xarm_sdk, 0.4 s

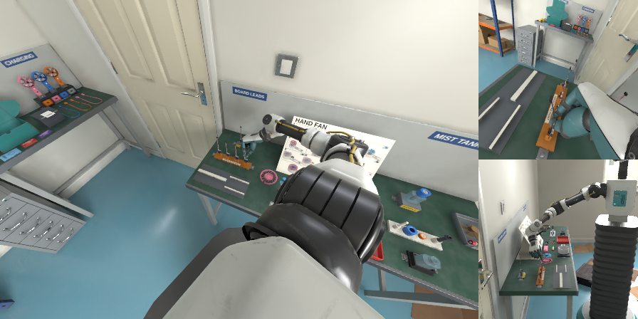R 376 -477 895, -2 39 -92, 96 27 9, 0, tips 15 37 125, 17 51 125, 7 44 69, -10 41 61, -22 40 55. Base. Head -48 52. Camera 41 -62 1540, 41 -45 -79, -74 -67 0
arm.set_servo_cartesian([376.3, -477.3, 894.7, 174.2, -22.3, 108.2])
arm.set_gripper_position(0)
arm.move_thumb(15.1, 36.6, 124.8)
arm.move_index(16.7, 50.5, 125.3)
arm.move_middle(6.6, 43.8, 68.7)
arm.move_ring(-10.3, 41.0, 61.2)
arm.move_little(-21.8, 39.8, 55.5)
base.move(0.0, 0.0, 0.0)
head.move(-48.0, 52.0)

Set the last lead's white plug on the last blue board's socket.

arm.set_servo_cartesian([374.6, -477.5, 892.9, 171.6, -20.7, 107.1])
arm.move_thumb(15.9, 41.9, 123.4)
arm.move_index(16.8, 46.6, 124.7)
arm.move_middle(6.6, 43.8, 68.6)
arm.move_ring(-10.5, 41.1, 61.0)
arm.move_little(-21.5, 39.8, 55.4)
